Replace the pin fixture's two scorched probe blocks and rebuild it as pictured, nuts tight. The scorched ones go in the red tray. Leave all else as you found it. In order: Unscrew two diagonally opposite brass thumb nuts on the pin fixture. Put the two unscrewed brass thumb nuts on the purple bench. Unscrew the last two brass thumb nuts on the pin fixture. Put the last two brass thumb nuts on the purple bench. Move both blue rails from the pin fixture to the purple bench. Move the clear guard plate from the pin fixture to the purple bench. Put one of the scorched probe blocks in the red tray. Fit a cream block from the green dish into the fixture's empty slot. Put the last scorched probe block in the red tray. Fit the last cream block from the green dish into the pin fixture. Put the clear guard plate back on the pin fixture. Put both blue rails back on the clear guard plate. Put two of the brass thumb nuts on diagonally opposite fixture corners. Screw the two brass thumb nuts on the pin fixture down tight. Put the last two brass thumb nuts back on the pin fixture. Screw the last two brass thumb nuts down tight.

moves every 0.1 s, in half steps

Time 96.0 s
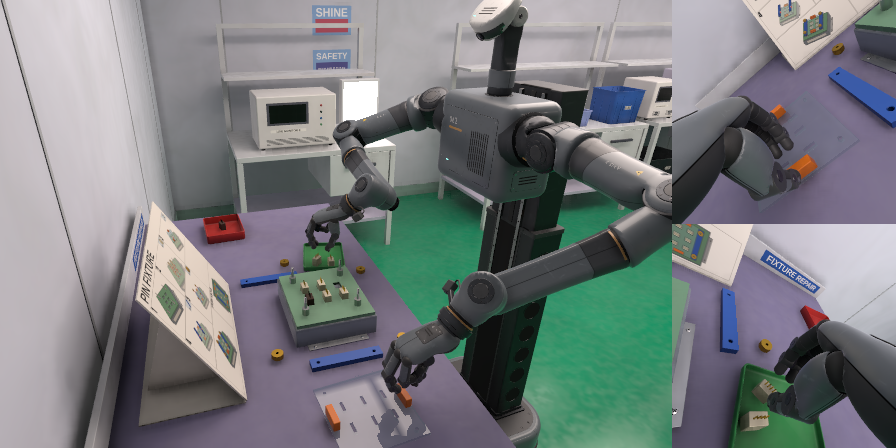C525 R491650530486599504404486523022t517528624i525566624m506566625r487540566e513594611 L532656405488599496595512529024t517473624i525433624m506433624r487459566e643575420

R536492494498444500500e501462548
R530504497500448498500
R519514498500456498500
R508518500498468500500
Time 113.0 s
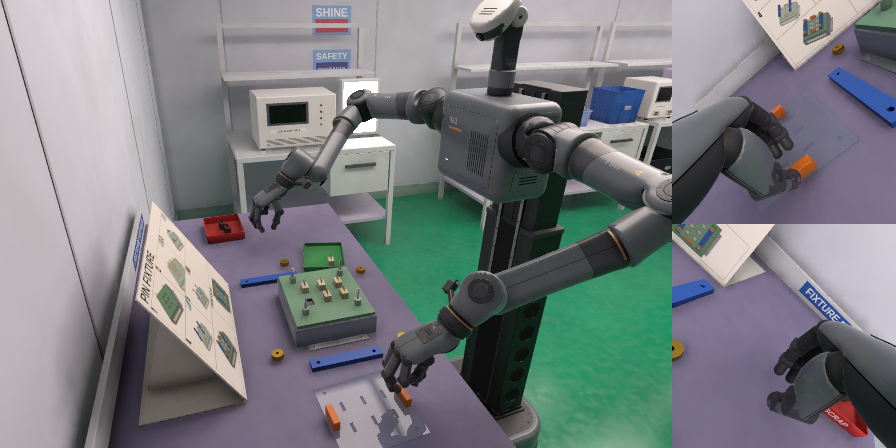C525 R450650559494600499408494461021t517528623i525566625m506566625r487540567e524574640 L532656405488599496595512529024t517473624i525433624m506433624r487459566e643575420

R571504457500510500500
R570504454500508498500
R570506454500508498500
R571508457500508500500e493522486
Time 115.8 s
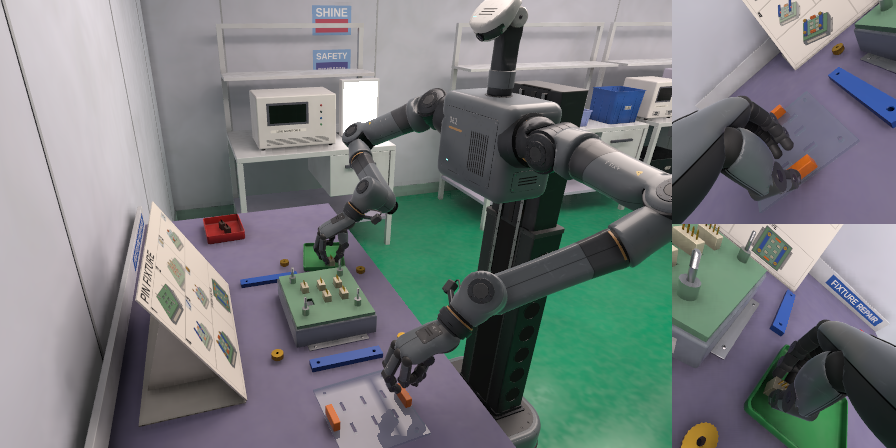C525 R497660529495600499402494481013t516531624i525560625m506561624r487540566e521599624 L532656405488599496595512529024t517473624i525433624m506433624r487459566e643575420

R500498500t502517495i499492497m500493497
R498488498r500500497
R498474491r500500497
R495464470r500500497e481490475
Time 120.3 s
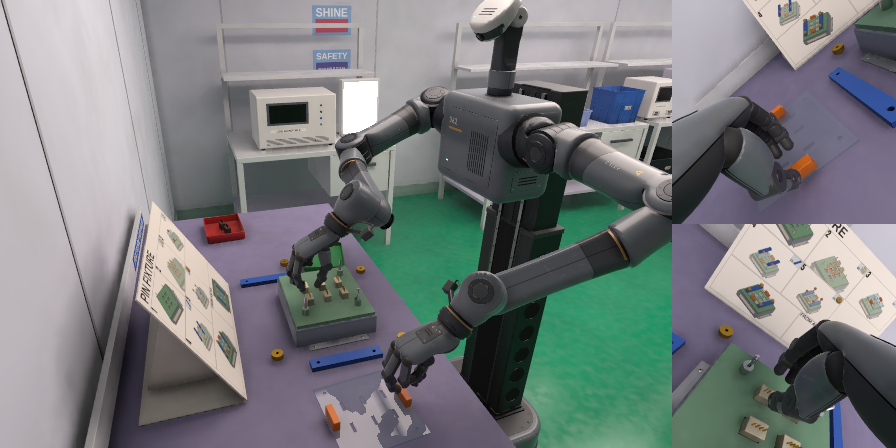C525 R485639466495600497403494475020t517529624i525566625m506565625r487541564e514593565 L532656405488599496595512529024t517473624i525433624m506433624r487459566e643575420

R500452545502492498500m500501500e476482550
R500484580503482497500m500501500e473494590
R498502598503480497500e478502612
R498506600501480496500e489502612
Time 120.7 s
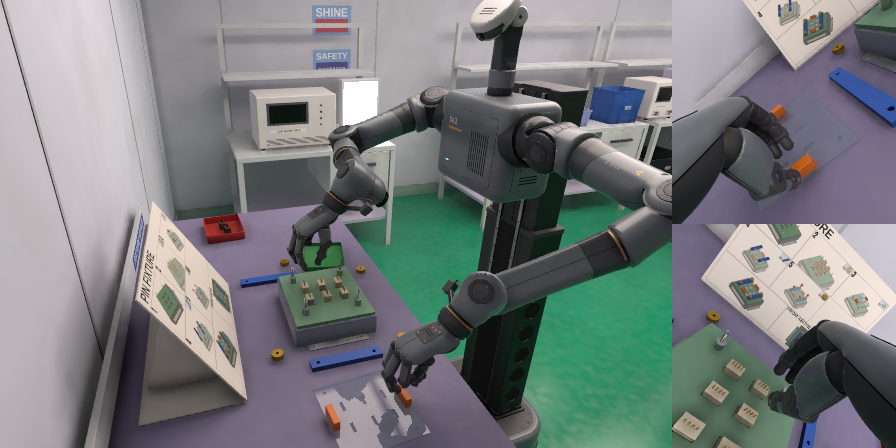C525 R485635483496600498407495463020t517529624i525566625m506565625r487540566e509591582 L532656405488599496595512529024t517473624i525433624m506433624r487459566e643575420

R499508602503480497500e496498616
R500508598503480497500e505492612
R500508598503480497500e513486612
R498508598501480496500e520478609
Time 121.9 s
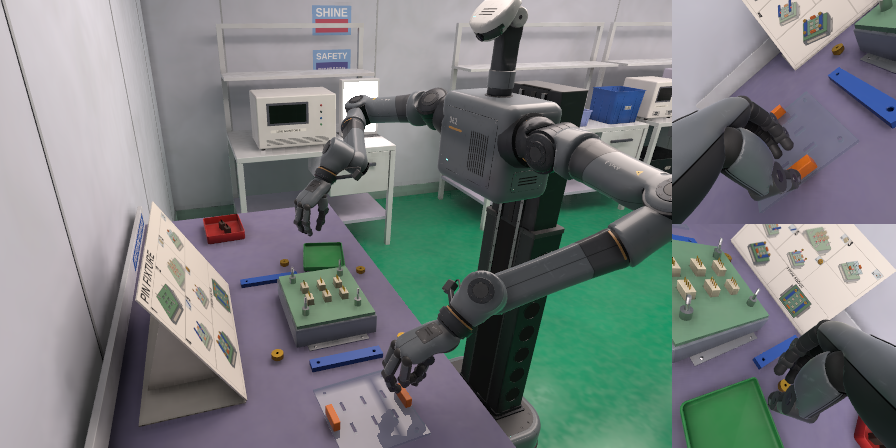C525 R484638532500600499425499434020t517529624i525566625m506565625r487540566e522578637 L532656405488599496595512529024t517473624i525433624m506433624r487459566e643575420

hold
R500500500
L500502500
L500512502500494500500
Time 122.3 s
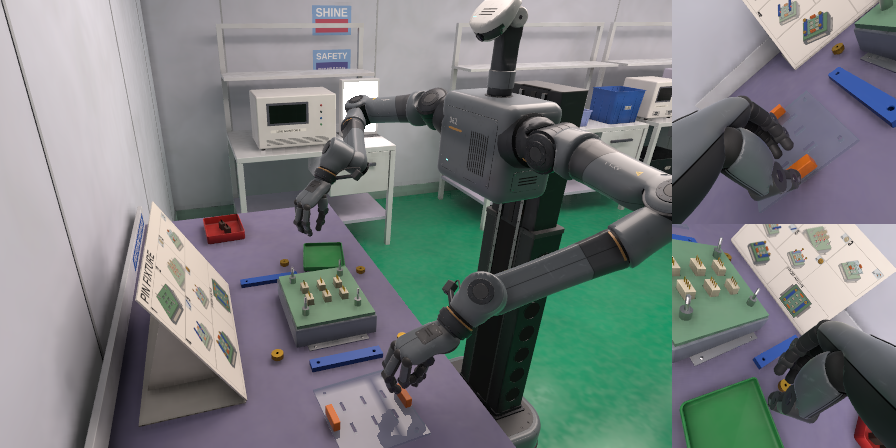C525 R484638532500600499425500434020t517529624i525566625m506565625r487540566e522578637 L532657405488599496595512529024t517473624i525433624m506433624r487459566e643575420

L500522502500488500500
L500526500500490500500
L500528500500494500500
L500518500500496500500
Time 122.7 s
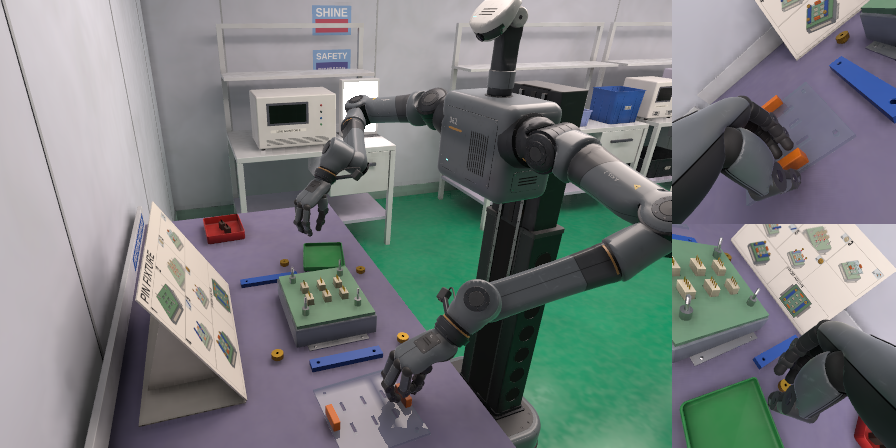C525 R484638532500600500425500434020t517529624i525566625m506565625r487540566e522578637 L532663405489599496593512536024t517473624i525433624m506433624r487459566e643583421

Lt500497500i500501500m500503500
L500500500t500495500i500503500m500505500
Lt500495500m500505500
Lt500495500i500503500m500505500
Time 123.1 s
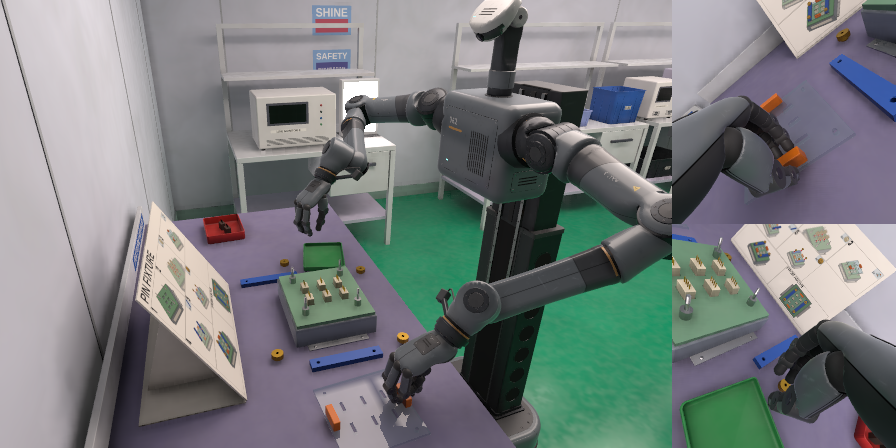C525 R484638532500600499425500434020t517529624i525566625m506565625r487540566e522578637 L532663405489599496592512536016t517469624i525436624m506438625r487459566e643584421

Lt500495500i500503500m500505500
Lt500495500i500503501m500505500
Lt500501500i500503501m500500499
Lt500501499i500504500m500499499
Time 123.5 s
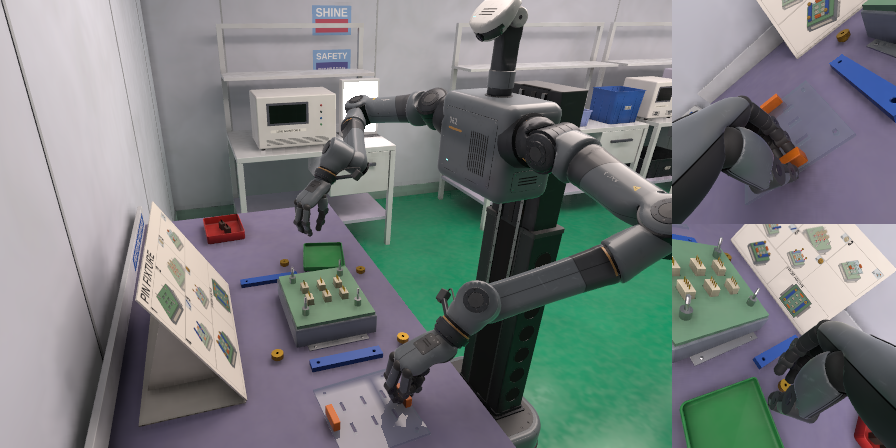C525 R484638532500600499425500434020t517529624i525566625m506565625r487540566e522578637 L532663405489599496592512536012t517467624i525439625m506439625r487459566e643584421

Li499507499
L502500500t500498500i500502500m500501500
L502500502t502481494i499509497m500509497r500500499
Lt505464484i499517492m500516492r500500497
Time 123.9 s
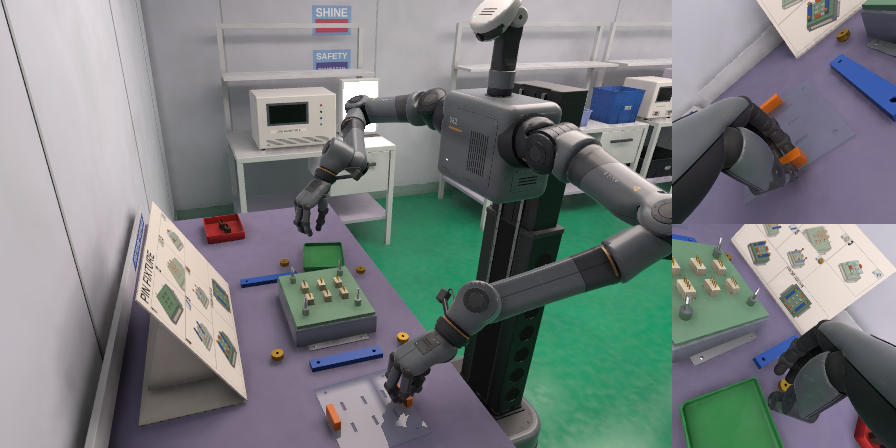C525 R484638532500600499425500434020t517529624i525566625m506565625r487540566e522578637 L533663405489599496592512536008t516466623i525441625m506441624r487459566e644584421

Lt507455474i498524488m500521488
L500500500r500500497
Lr500500497
L500498500499502504500m500521488
L500498502496502509500i498524488r500500497
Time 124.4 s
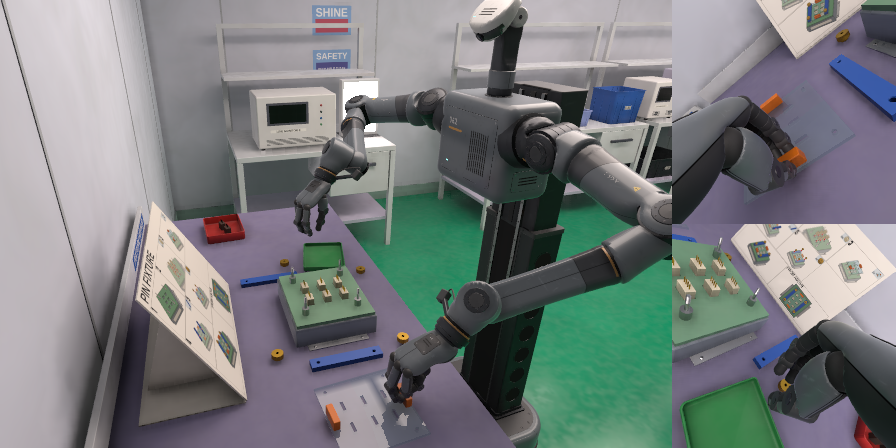C525 R484638532500600499425500434020t517529624i525566625m506565625r487540566e522578637 L532663405487599496592513536006t516464623i525442625m506441624r487459561e644585422

L503490503493500515500
L503474503494500519500r500499497
L498456518495500513500
L490440545e507478497
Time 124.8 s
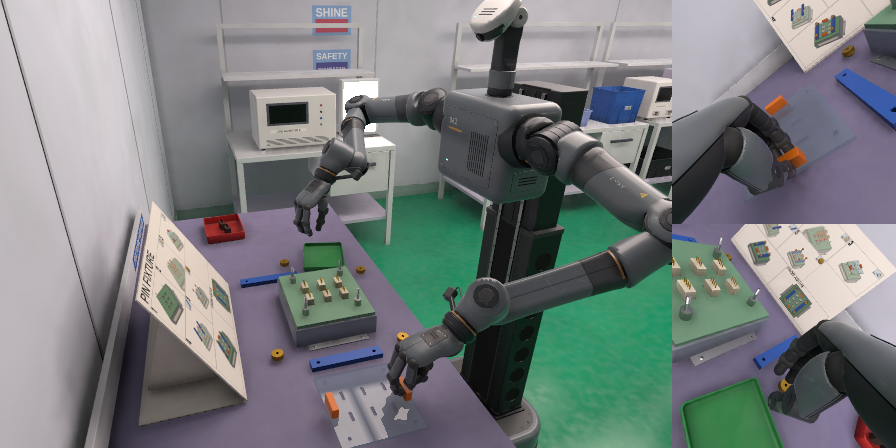C525 R484638532500600500425500434020t517529624i525566625m506565625r487540566e522578637 L533658407477597491591524535006t515464623i525442625m506440624r487458558e650589425

L481430565500502500500t509458475m500522487r500499498e495460487
L479432575500504498500e485460484
L478434577501502496500
L479436575501502496500
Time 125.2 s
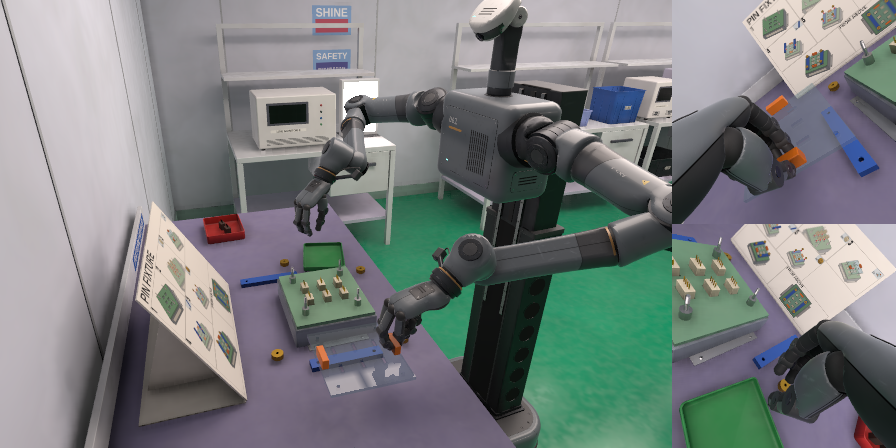C525 R484638532500600500425500434020t517529624i525566625m506565625r487540566e522578637 L528643423479597492591522534006t515464623i525442625m506440624r486458556e647581422

L478438577
L478440579500502498500
L476446585500504498500
L474456588e445528489
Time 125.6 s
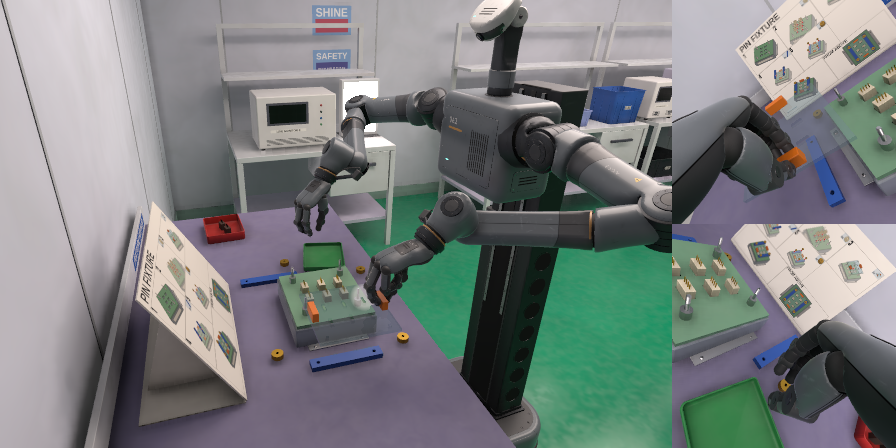C525 R484638532500600500425500434020t517529624i525566625m506565625r487540566e522578637 L523630440481598493593520532006t515464623i525442625m506440624r486458556e639581419

L473470592502502502500e437550496
L473482599501504504500e431568505
L473494599499504506500t510458475e425574514
L474506597499504506500e423574523
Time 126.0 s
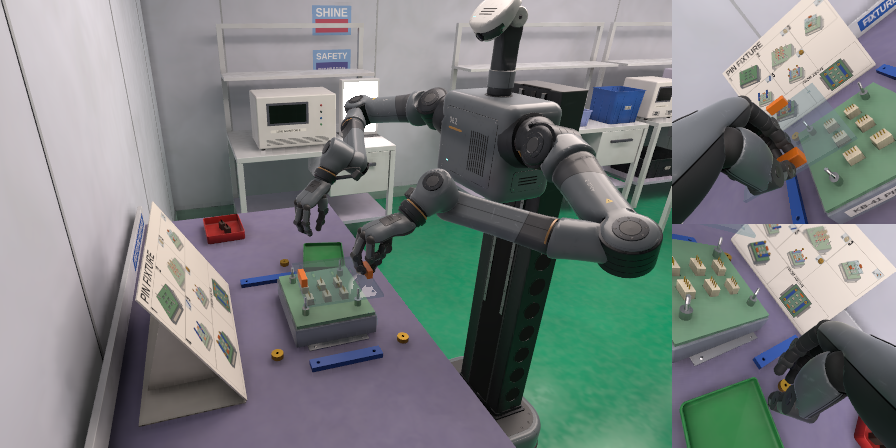C525 R484638532500600500425500434020t517529624i525566625m506565625r487540566e522578637 L517627461479598493593522530006t515464623i525442625m506440624r486458556e624594420

L475518591499504506500e427568531
L480528578499502506500e443558532
L486530560499502504500e458544529
L491528539e477530521
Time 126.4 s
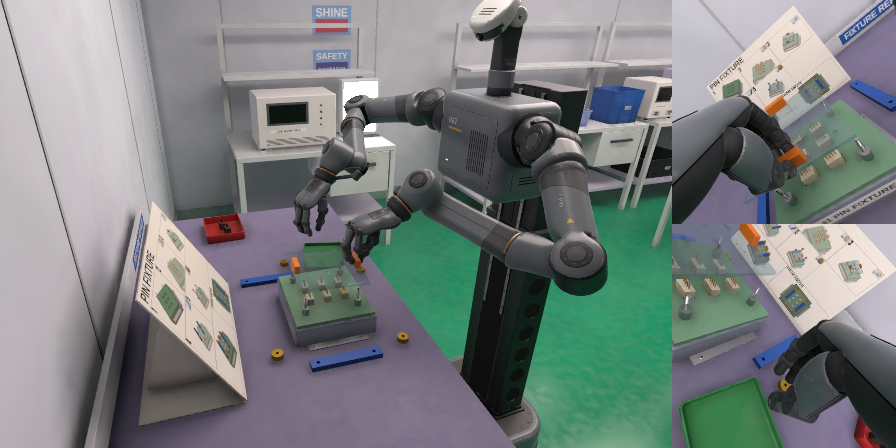C525 R484638532500600500425500434020t517529624i525566625m506565625r487540566e522578637 L512632479476597492593525528006t516464623i525441625m506441624r486458556e611607427

L495518521e489516512
L498508508
hold
L500498498500500502500
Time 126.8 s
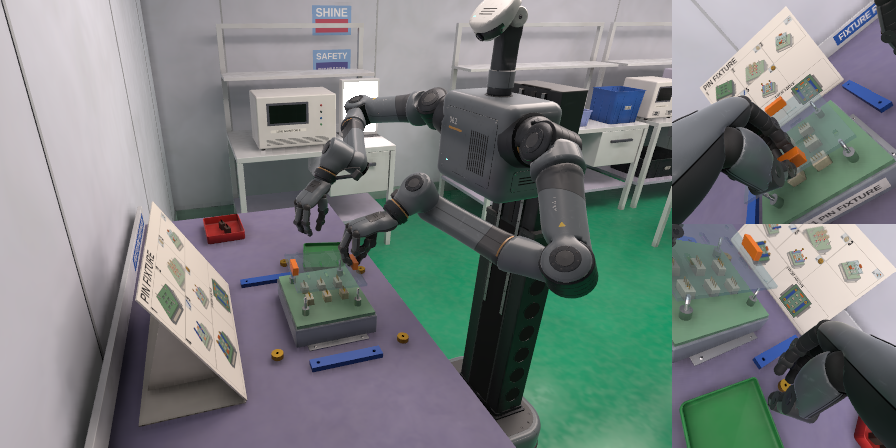C525 R484638532500600500425500434020t517529624i525566625m506565625r487540566e522578637 L511635481476597493593525528006t516464623i525441625m506441624r486458556e609610429

hold
hold
L502498500
L502500500
L500506500500498498500
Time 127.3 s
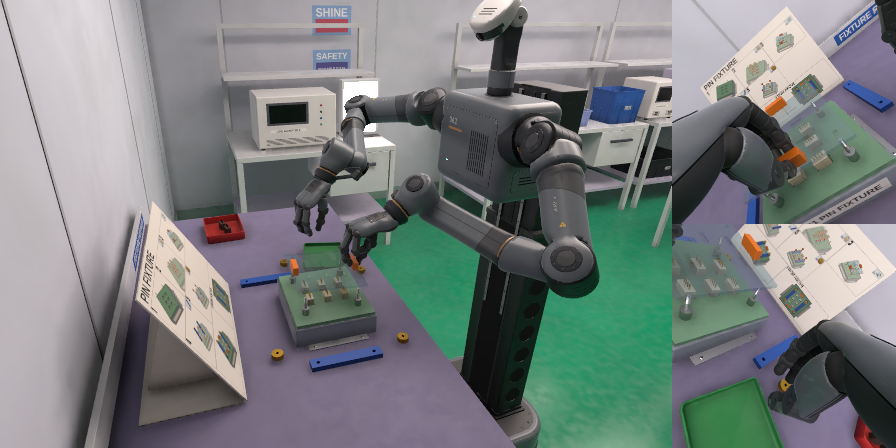C525 R484638532500600499425500434020t517529624i525566625m506565625r487540566e522578637 L511635481476597493593525528006t516464623i525441625m506441624r486458556e609610428

L500512500501494496500
L500512500
L500510500500498500500
L500508500t510459476
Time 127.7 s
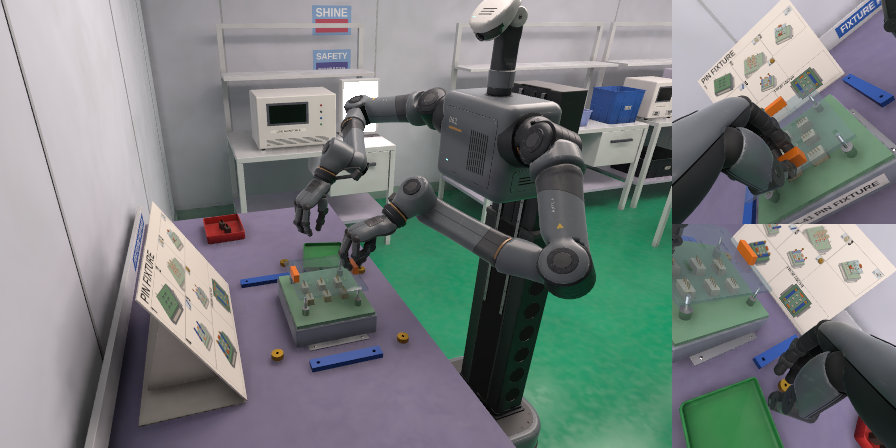C525 R484638532500600499425500434020t517529624i525566625m506565625r487540566e522578637 L511638481478597492592523531006t516464623i525441625m506441624r486458556e609611430

L500508500500500498500
L500510500501500496500
L498512500501500494500
L498516500
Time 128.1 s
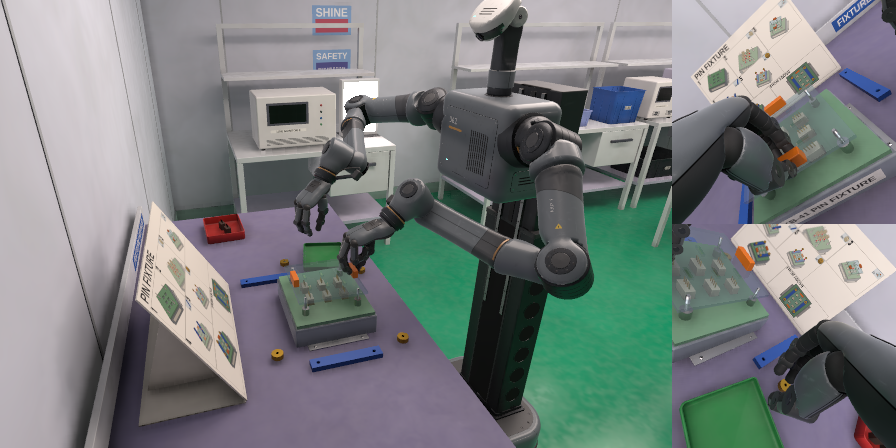C525 R484638532500600499425500434020t517529624i525566625m506565625r487540566e522578637 L511641481482598493593519531006t516464623i525441625m506441624r486458556e608611430

L500520500500500498500
L502520500
L502516500
hold
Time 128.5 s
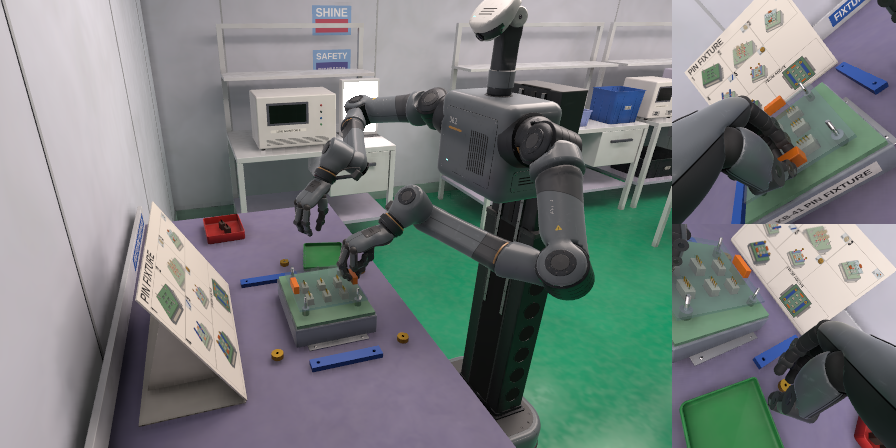C525 R484638532500600499425500434020t517529624i525566625m506565625r487540566e522578637 L511645481483598493593518531006t516464623i525441625m506441624r486458556e609612431

hold
L502498500502498500500
hold
R500500500500498500500t500497500i500502500m500502500 L500500502500500500500t507467484i498519492m500518491
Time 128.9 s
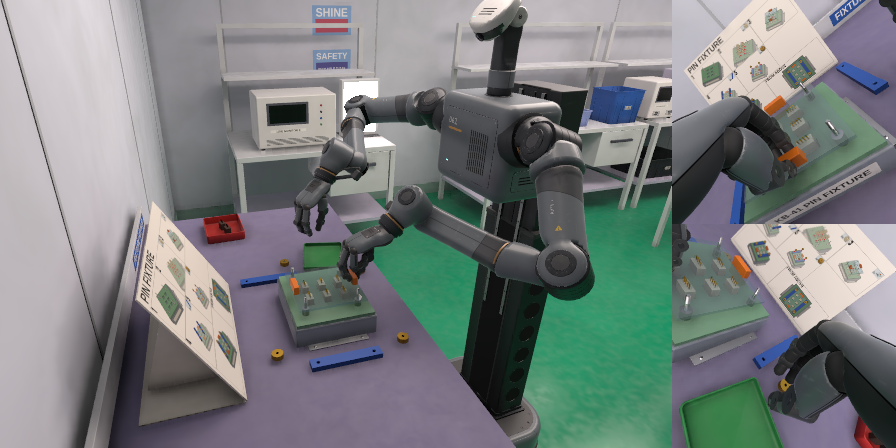C525 R484638532500600500425500434020t517529624i525566625m506565625r487540566e522578637 L511645481483598494593518531006t516464623i525441625m506441624r486458556e609613431

R492506492500490500500t500493500i501506500m500507500 L500498502t503488496i499507498m500506497
R481512485500478500500 L502496500t500501500i500499500m500499500
R470520479500466500500 Lt500501500i500499500
R461526473500456500500 Lt500502500i500499500m500499500
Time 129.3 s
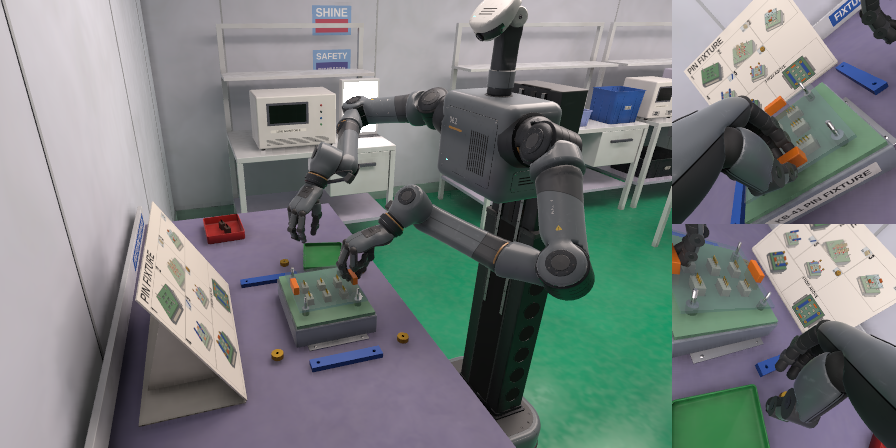C525 R479642528500600500440500420033t516522624i526571625m506572625r487540566e520578634 L511645481483598494593518531011t516466623i525439625m506438625r486458556e609612431

R458530468500450500500e469490458 Lt500502499i500499499m500499499
R454530467500448500500 L500498500t501506500i500495499m500495499r500501502
R452528466500448500500 Lt501507500i501493499m500493499r500501505
R451528464500446500500 L500496500t500504501i500496500m500496500r500501505
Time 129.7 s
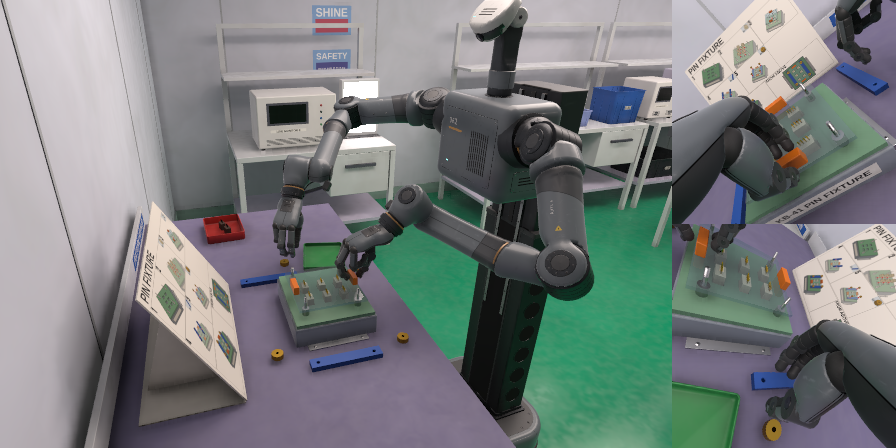C525 R469649521500600501476501403033t516522624i526572625m506572625r487540566e513576623 L511644481483598494593518531022t517472623i525434624m506433624r487459560e609613431

R453528465500446500500 L501482496500502500500t500507500i501494500m500493500r500501506e496484491
R455528465500446500500 L500468490500506498500t500506500i500495500m500496500r500501505
R459526466498450500500 L497470470499522496500t500505500r500501504
R464522471498456502500 L497476452499538494500r500500503
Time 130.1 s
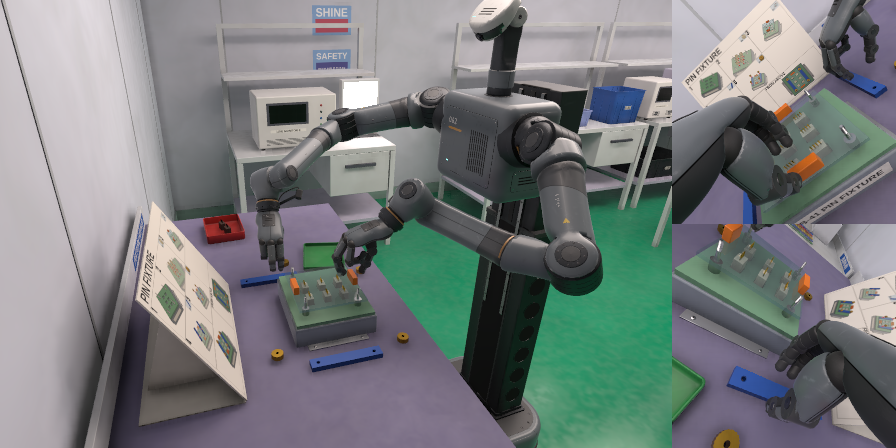C525 R459655513501600500514500401033t516522624i526572625m506572625r487540566e507582605 L510639477484599495597516520033t517478623i526428624m506428624r487460565e610607427

R472516479500468502500 L498478438499546494500
R483510486502478502500 L497478434501552494500
R491504494500488502500 L496486436501552494500
L496494437499550494500
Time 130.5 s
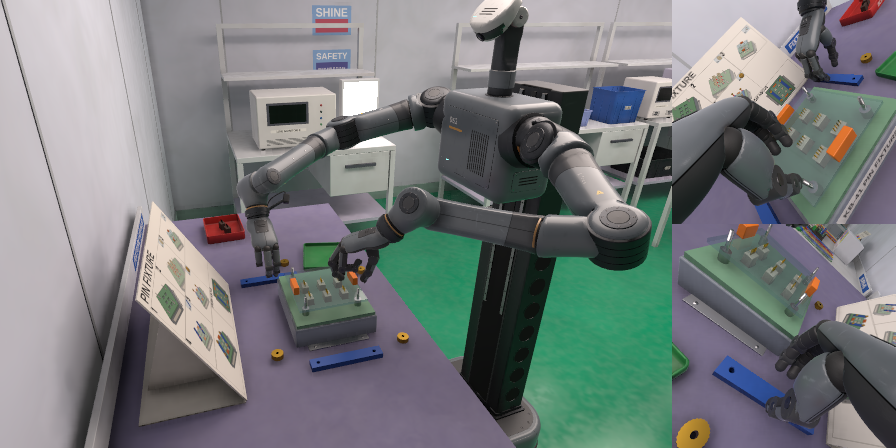C525 R456657510500600500528500404033t516522624i526572625m506572625r487540566e507586592 L510635463488599501598512482034t516478623i526428624m506428624r487459567e619587417

L493504439499552494500
L493514443499552494500
L494524445497550495500
L496532448497550495500
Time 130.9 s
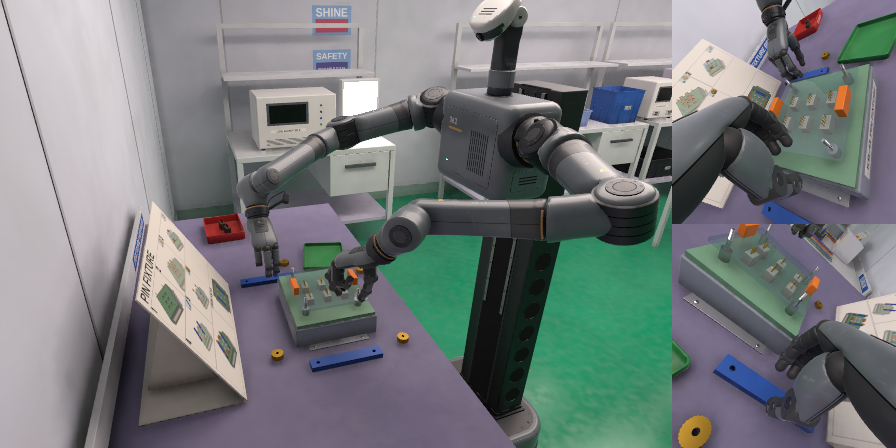C525 R456657511500600500528500404033t516522624i526572625m506572625r487540566e507586593 L509639451493600503584507446034t516478623i526428624m506428624r487459567e617574415

L497540452497550495500
L494546455495552495500
L495550458495554495500
L495550458497552495500
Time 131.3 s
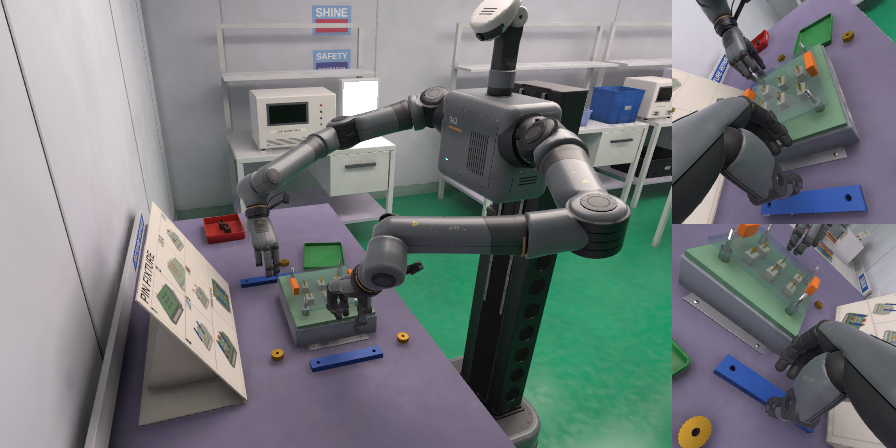C525 R456657511500600500528500404033t516522624i526572625m506572625r487540566e507586593 L508650441497600502556503418034t516478623i526428624m506428624r487459567e607581417

L495544460497546495500
L496538464495542495500
L498530473495530497500
R500500500 L500520484496520499500
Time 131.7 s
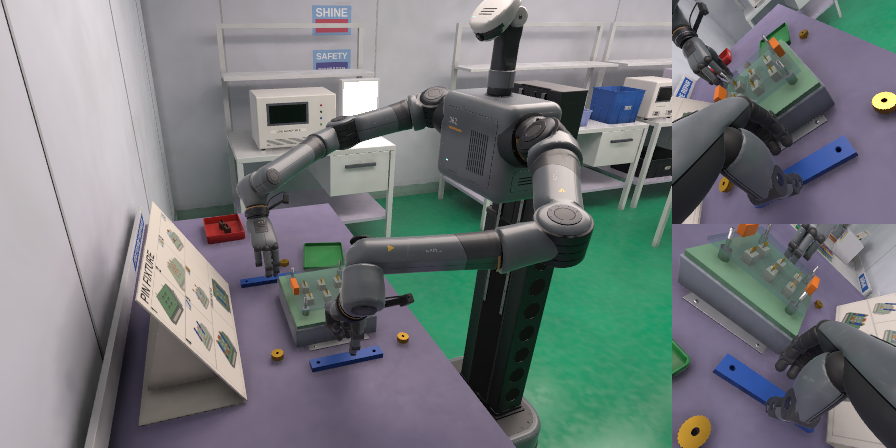C525 R456657511500600500528500404033t516522624i526572625m506572625r487540566e507586593 L507658434500600501532501405034t516478623i526428624m506428624r487459567e596588421

L502510492498510500500
L501502496
hold
hold
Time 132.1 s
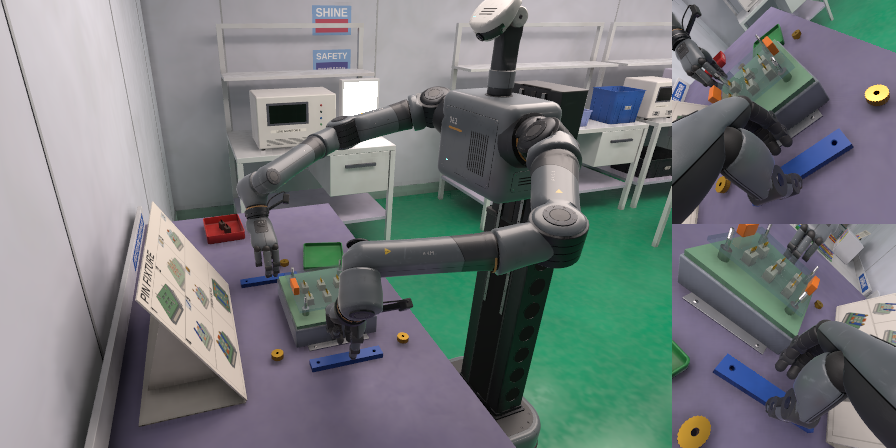C525 R456657511500600500528500404033t516522624i526572625m506572625r487540566e507586592 L507659433500600500529500404034t516478623i526428624m506428624r487459567e594588421

R500514502500502500500 L498512500500502500500
R498528502 L496526499
R498532502 L496528499
R498524502 L498524500
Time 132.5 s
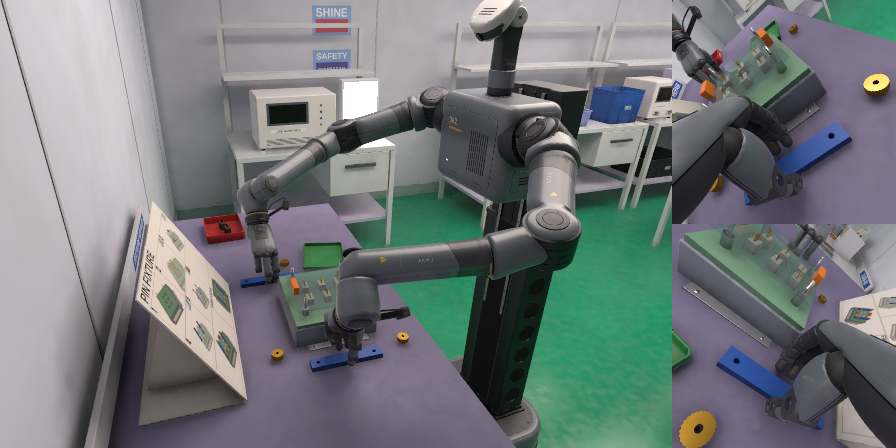C525 R455663511500600500527500404033t516522624i526572625m506572625r487540566e507588591 L506664433500600500528500404034t516478623i526428624m506428624r487459567e593591423

R500514500 L500514500
R502506500500498500500t500504500i500496500m500497500 L502504500500498500500t500498500i500502500m500502500
Rt500506500i499493500m500495500 L500500500t500495500i500504500m500504500
R500500500500502500500t500506500m500495500 L500500500500502500500
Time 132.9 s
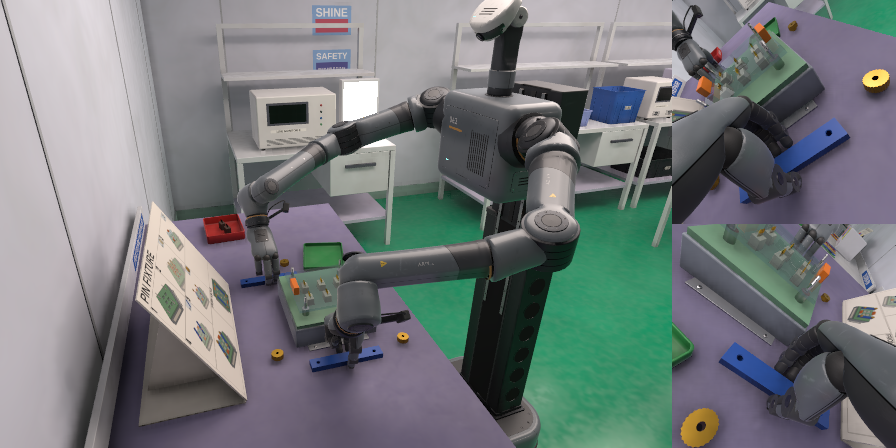C525 R455664511500600500528500404026t517526624i525567625m506569625r487540566e508589589 L507665433500600500529500404028t517476623i526431624m506431624r487459567e592591423

Rt500505500i499493500m500495500 Lt500496500i500504500m500504500
Rt500499500i500498499m500495500 Lt500497500i500504500m500504500
Rm500497500 Lt500497500i500504500m500504500
R500500502t501509498i499494498m500497499 Lt500501500i500499500m500499500
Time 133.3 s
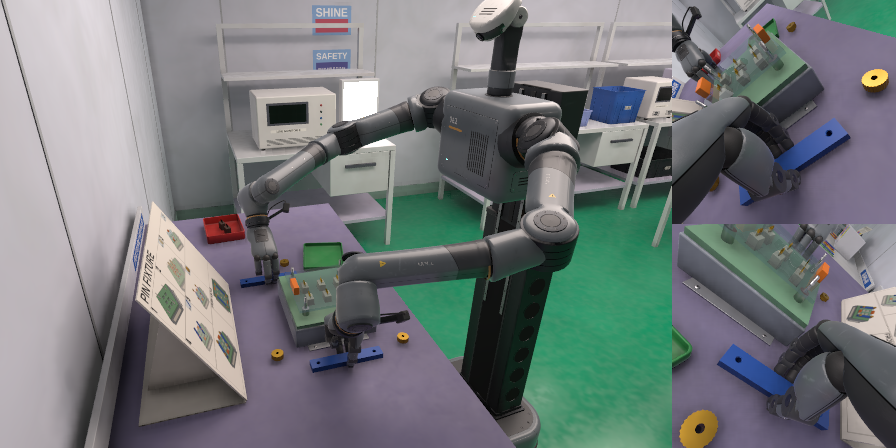C525 R455664511500600500527500404024t516524624i525565625m506565625r487540566e508589590 L507665433500600500528500404023t516474624i525434625m506434625r487459567e592592423

Rt502518495i499491498m500496497r500500497 Lt501493498i500502499m500502499r500500499
Rt502523493i499489497m500493496 Lt502486496i500506498m500505498r500500497
R500498500i499489497m500492497r500500497 L500498502t502481495i499509498m500509497
R502488500t503520494i499488497r500500497 L500488502t502483495r500500497
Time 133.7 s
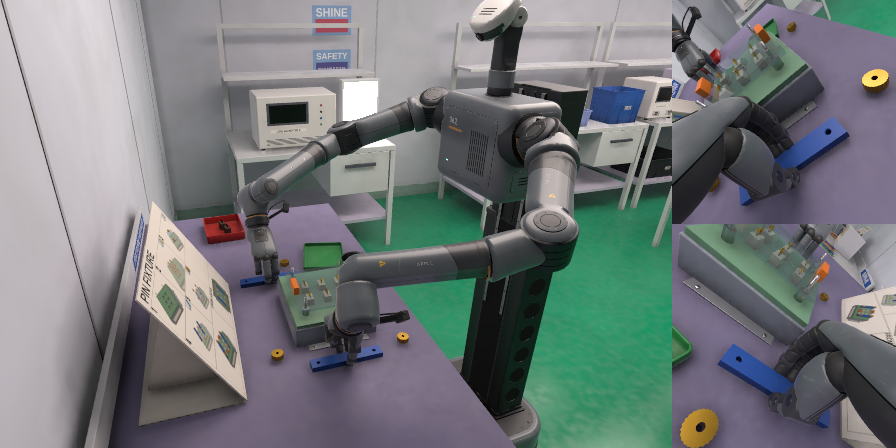C525 R455664511500600500527500404021t516528623i525565625m506566624r487540563e508589590 L507665433500600500528500404021t517471623i525434624m506434624r487459564e592592423

R504476499r500500497 L499474504i499510498m500509497r500500497
R514462491r500500497e492476517 L497458514r500500497e507476489
R528450484 L494444525t501483495r500500497
R540436478i499488496r500501497 L492428535500498500500r500500497
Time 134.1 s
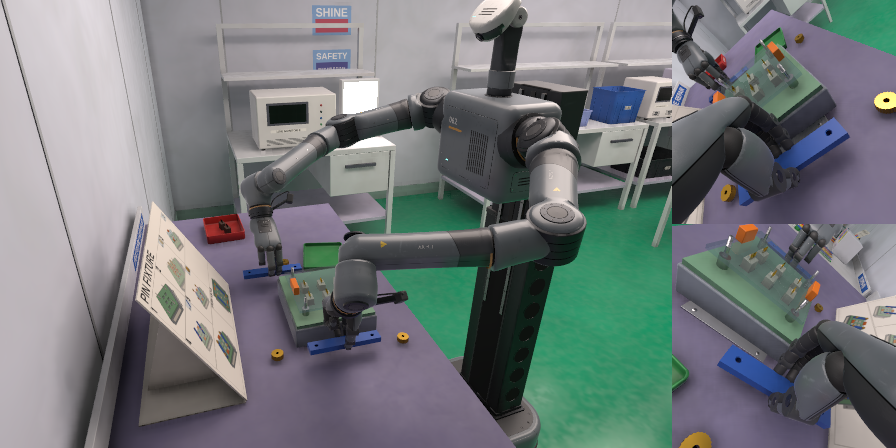C525 R459655509500600500527500404021t516528623i525564625m506565625r487540560e506585594 L505654437500600500528500404021t517471623i525434625m506434624r487459560e593587421

R547430476 L490418545
R552424471 L487416555r500499497
R557430468r500501498 L486426560
R564444463 L483456564
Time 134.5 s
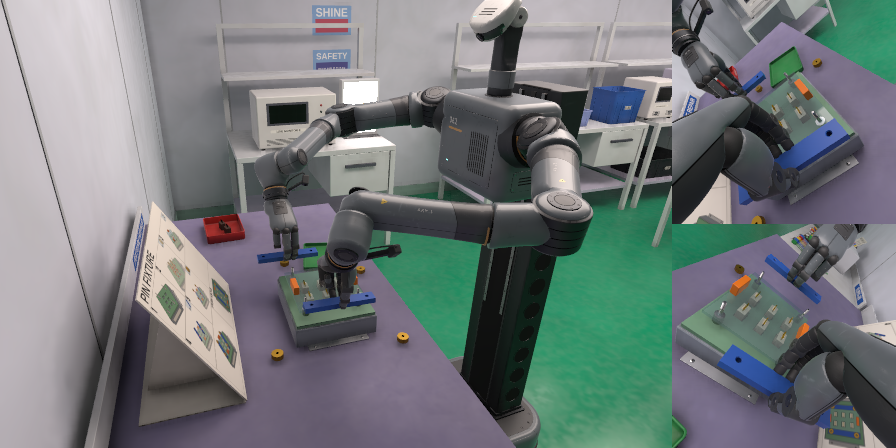C525 R471639502499600500527500404021t516528623i525564625m506565625r487542557e505578600 L502638449500600500529500404021t516471623i525434625m506434624r487458557e593582420

R569460460502498498500e496474499 L481484565500500500500t502483495r500499499e478496507
R566482462e497482493 L486504552
R561500465e499494494 L490508533
R549510472e500504492 L496508518
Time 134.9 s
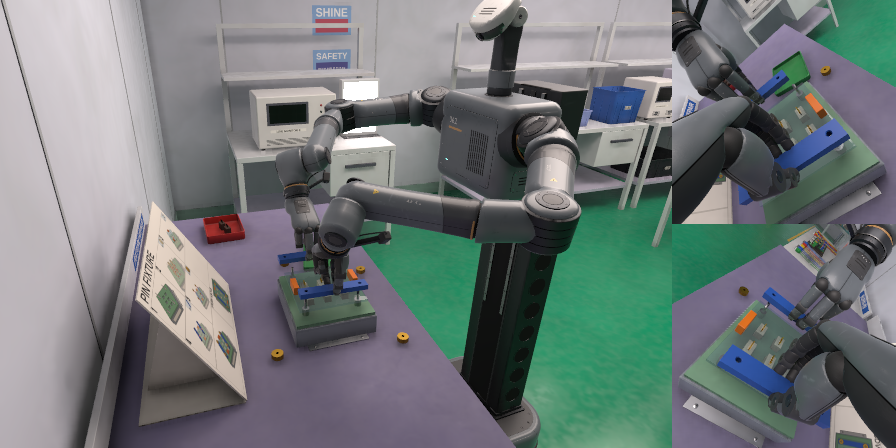C525 R485636493500600501528501404021t516528623i525564625m506565625r487542556e505574599 L499638459500600500529500404021t516471623i525434625m506434624r486458556e589582421

R531510480e500504492
R514506493
R504500499498500500500
hold
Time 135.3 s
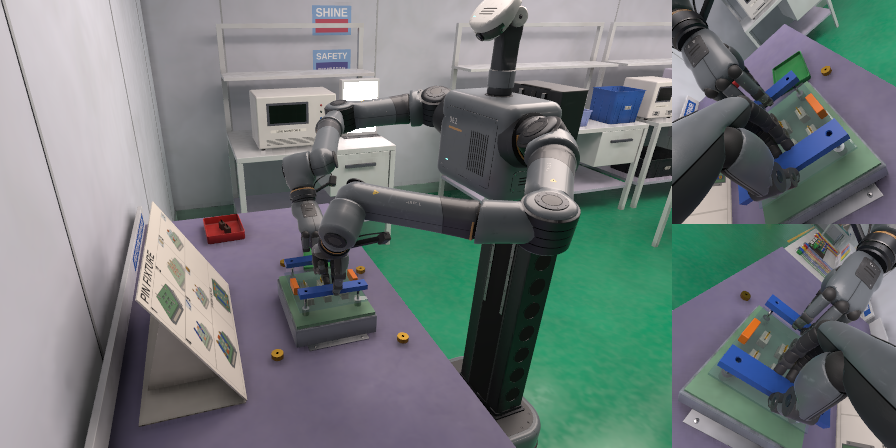C525 R488637492500600500528500404021t516528623i525564625m506565625r487542556e505575598 L499638459500600500529500404021t516471623i525434625m506434624r486458556e589582421

R500500500
hold
R500502500497502497500 L500502502500498498500
R502504502495504497500 L497506503503498497500
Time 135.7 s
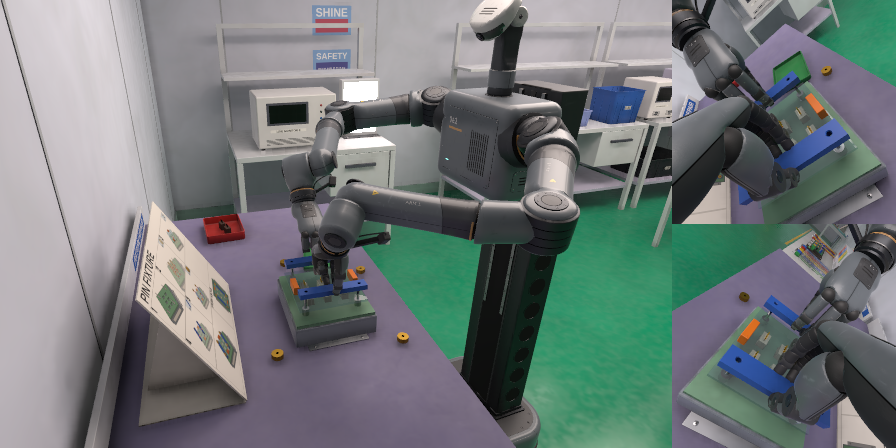C525 R488638491502600498527498404021t516528623i525564625m506565625r487542556e505575598 L499639459501600501530500404021t516471623i525434625m506434624r486458556e589582422

R502506502497504497500 L497508503
R500510500 L498508502
R500512500 L500510500
R502512500 L500512498
